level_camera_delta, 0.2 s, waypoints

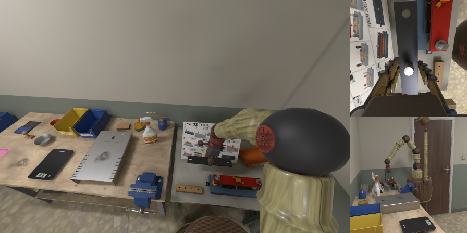R 223 756 404, 1 100 -1, -10 -1 -100, 49. Base. Camera 1752, 0 68 73, 100 0 0

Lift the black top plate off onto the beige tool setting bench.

R489542508500500501487 B500500500
